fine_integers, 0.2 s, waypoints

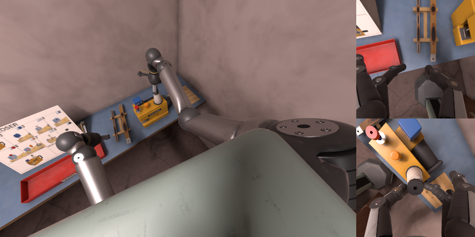R 694 -130 276, 9 9 -99, 91 -42 5, 34, tips 0 -27 145, 23 77 145, 0 24 146, -23 77 145. L 526 266 202, 41 -4 -91, -10 -99 0, 40, tips 0 30 145, 23 -102 129, 0 -28 146, -23 -103 129. Base. Camera 118 -28 843, 47 -22 -85, -41 -91 0
69394,-12970,27633,-26187,-16827,-1960,3362,0,-2703,14475,2303,7737,14517,0,2428,14628,-2303,7741,14540,52608,26598,20245,30482,-1536,6515,4024,0,2965,14482,2303,-10242,12919,0,-2829,14636,-2303,-10263,12905,0,0,0

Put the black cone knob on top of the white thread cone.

69428,-12997,27709,-22196,-22188,-201,4381,0,-3303,14475,2303,8937,13817,0,2869,14678,-2303,9041,13840,52563,26562,20279,30517,-1633,6565,4132,0,3084,14474,2303,-10293,12958,0,-2891,14627,-2303,-10212,12967,77,14,0
